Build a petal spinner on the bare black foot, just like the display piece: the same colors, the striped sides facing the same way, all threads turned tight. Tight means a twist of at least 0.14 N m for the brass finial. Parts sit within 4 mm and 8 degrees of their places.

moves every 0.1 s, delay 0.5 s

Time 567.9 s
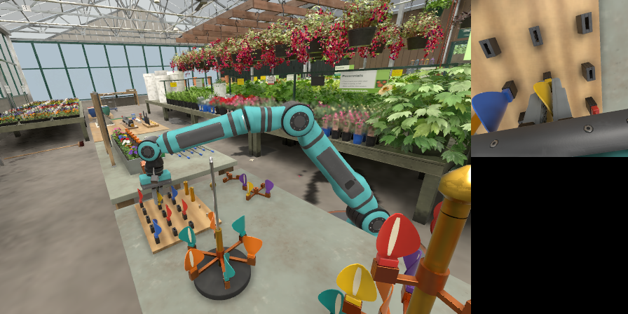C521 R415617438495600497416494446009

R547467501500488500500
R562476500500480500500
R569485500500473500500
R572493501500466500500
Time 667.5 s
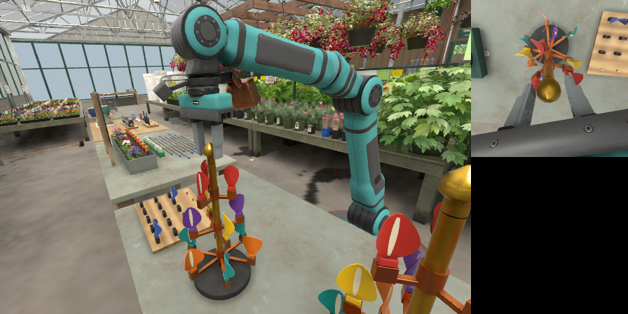C521 R484540359500600500417500556041

R502498500501440501500
R502499500500440501500
R502499500500440500500
R502499501500439500500
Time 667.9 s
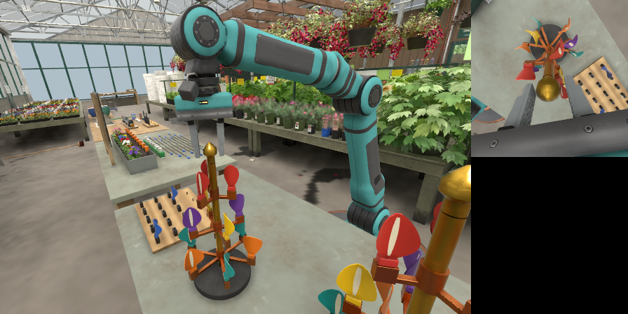C521 R484540359500600500402500481041

R501499500500439500500
R502498500500439500500
R501498500500440500500
R502499501499440500500
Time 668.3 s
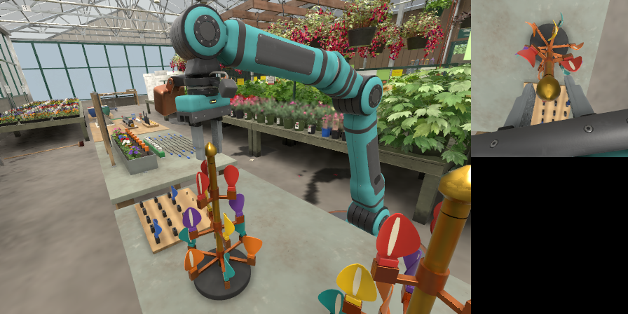C521 R484540359500600500446500416041

R501499501499440500500
R502499501500439500500
R501498500500439500500
R502498500500448500500
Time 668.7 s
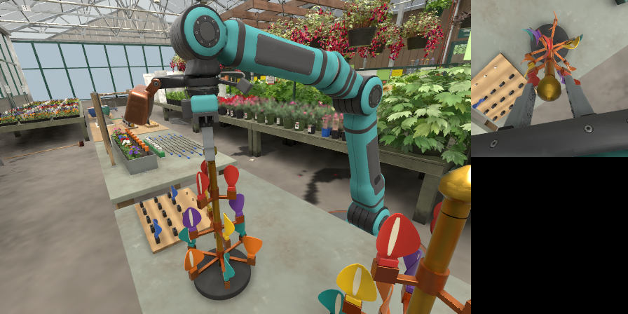C521 R484540359500600501524501403041

R501498500499469500500
hold
hold
hold
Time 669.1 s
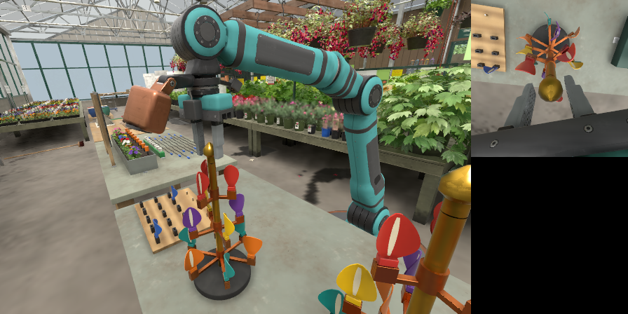C521 R484540359500600500587500450041

R502499500500500500460
R502499500500500500460
R502499500500500500460
hold
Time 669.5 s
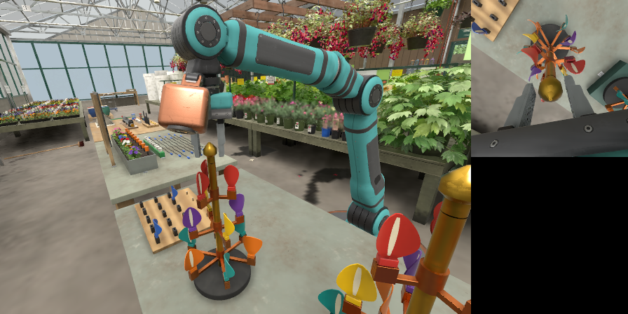C521 R484540359500600500600500496041

hold
R501498501500500500464
R500498501500502500500
R501498501500519500500
R501498501500541500500
R501498500500556500500
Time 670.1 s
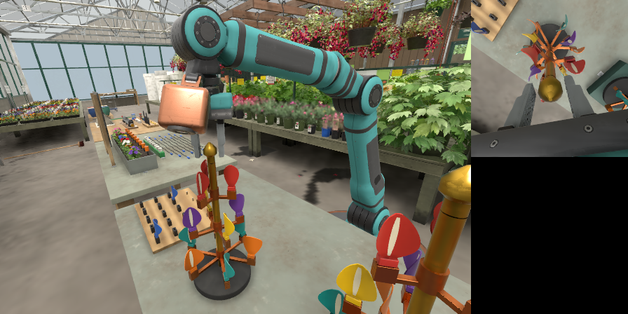C521 R484540359500600500600500496036

R501498500500561500500
R501498501500563500500
R501498501500563500500
R501498501500563500500
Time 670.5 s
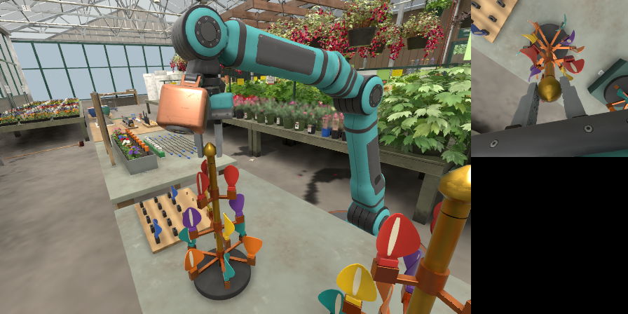C521 R484540359500600500599500489030

R501498500500562500500
R501498500500563500500
R501498500500563500500
R501498500500563500500
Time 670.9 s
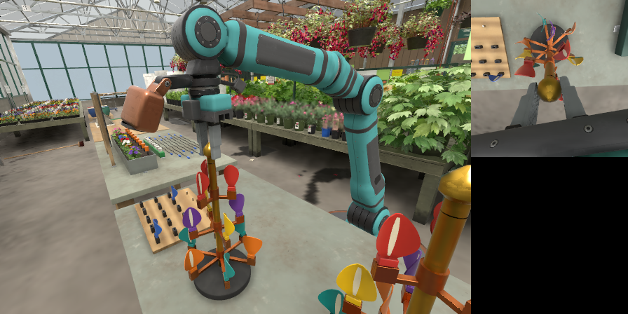C521 R484540359500600500563500423030

R501498500500562500500
R501498500500562500500
R501498500500563501500
R500497500500563501500
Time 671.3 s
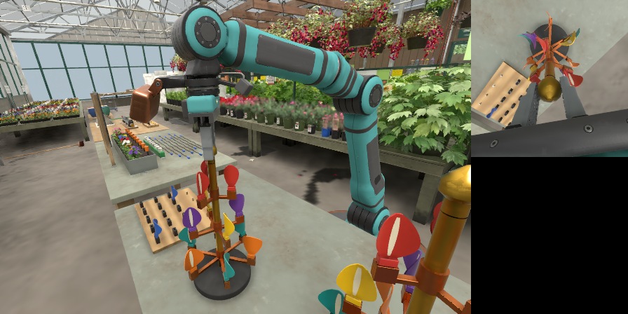C521 R484540359500600500486500401030

R500497500500563500500
R500497500500563501500
R500498500500562500500
R500498500500546501500
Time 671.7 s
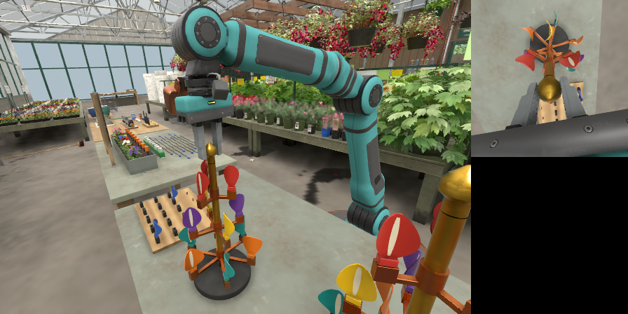C521 R484540359500600500418500443030

R500498500499524501500
hold
hold
hold
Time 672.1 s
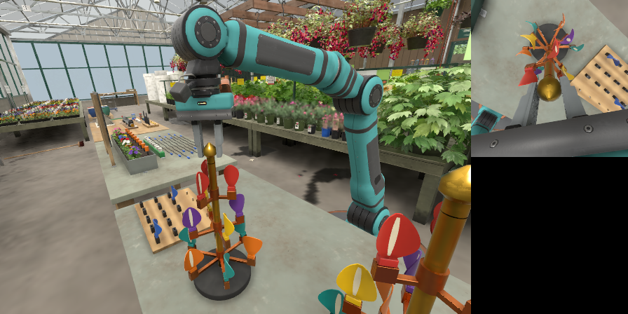C521 R484540359500600500402500521030

hold
hold
R500498501500502500520
hold
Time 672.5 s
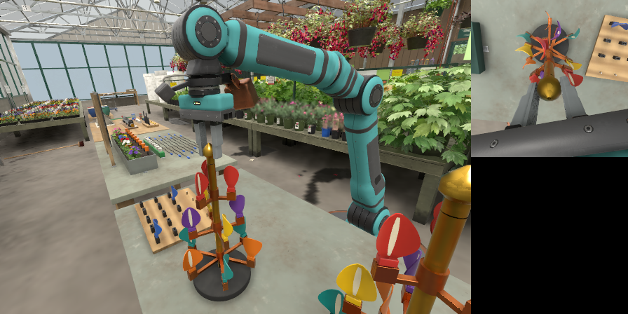C521 R484540359500600500418500557030

hold
hold
hold
hold
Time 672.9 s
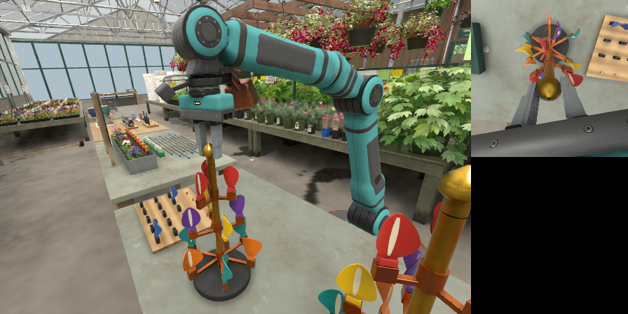C521 R484540359500600500418500557030

hold
hold
R502488501500491500520
R501476501500482500500
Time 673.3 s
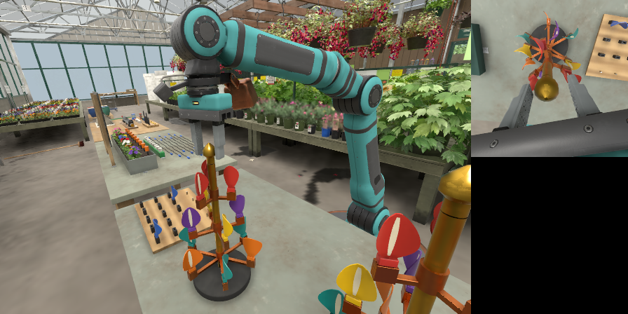C521 R484540359500600500419500558050

R499465504500473500500
R496462509500468500500
R489466524500461500500
R482474539500458501500
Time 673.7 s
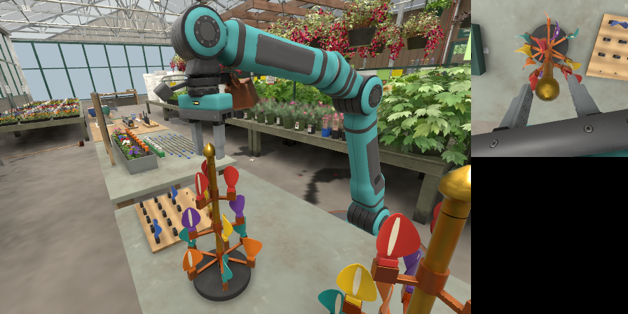C521 R484540359500600500418500558050

R475485550500464501500
R475492552500475501500
R478497544501487500500
R484499533
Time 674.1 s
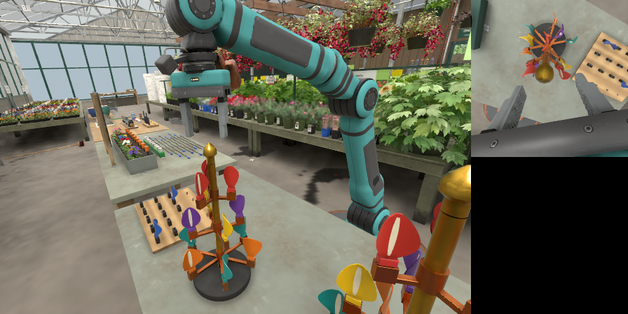C521 R482528361500600500403500524070

R492499518
R498498508
R502498502500500501500
hold
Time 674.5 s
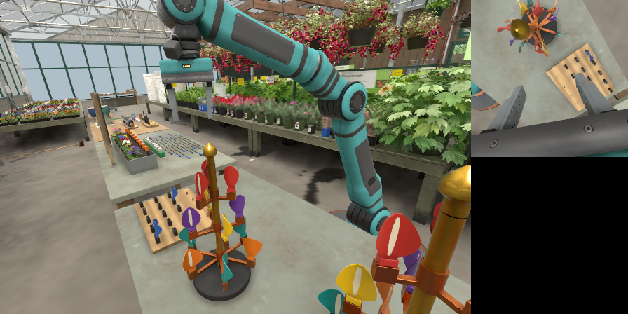C521 R472523379500600499402500482070

hold
R501498500
hold
hold
